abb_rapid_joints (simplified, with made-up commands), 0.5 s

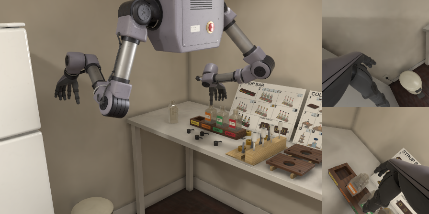R joints -41 24 120 -20 -76 92, 216 -451 186, 0 0 -100, 32 -95 0, 88, tips 15 -5 124, 25 98 126, 5 98 125, -15 98 122, -38 93 107. L joints -5 20 128 15 -84 13, 430 331 317, 0 0 -100, -100 0 0, 96, tips 15 12 123, 26 -105 124, 5 -106 125, -16 -106 122, -40 -102 103. Torso joints 653. Base. Camera -948 954 703, 73 -62 -29, -66 -75 -4
T_ROB_R: MoveAbsJ [-40.5,24.0,120.2,-19.8,-76.3,92.2], v10, fine, tool0;
T_ROB_R: g_MoveTo 88.2;
T_ROB_R: Set_thumb [14.8,-4.9,124.4];
T_ROB_R: Set_index [25.2,98.4,125.7];
T_ROB_R: Set_middle [5.0,98.3,125.3];
T_ROB_R: Set_ring [-15.4,97.9,121.7];
T_ROB_R: Set_little [-37.8,93.3,107.4];
T_ROB_L: MoveAbsJ [-5.3,20.5,128.3,15.1,-84.3,12.6], v10, fine, tool0;
T_ROB_L: g_MoveTo 96.0;
T_ROB_L: Set_thumb [15.0,12.0,123.1];
T_ROB_L: Set_index [25.9,-105.4,124.4];
T_ROB_L: Set_middle [5.0,-106.2,125.3];
T_ROB_L: Set_ring [-16.1,-106.3,121.7];
T_ROB_L: Set_little [-39.7,-102.0,103.2];
Set_torso [653.0];
Set_base [0.0,0.0,0.0];

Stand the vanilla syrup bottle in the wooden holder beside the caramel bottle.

T_ROB_R: MoveAbsJ [-32.5,32.4,116.0,2.1,-50.8,43.9], v300, fine, tool0;
T_ROB_R: Set_thumb [14.7,-4.3,124.4];
T_ROB_R: Set_index [25.6,98.3,125.8];
T_ROB_R: Set_middle [5.0,98.4,125.3];
T_ROB_R: Set_ring [-15.8,98.1,121.7];
T_ROB_R: Set_little [-38.9,96.2,106.0];
T_ROB_L: Set_thumb [15.0,11.9,123.1];
Set_base [0.0,-0.1,0.0];
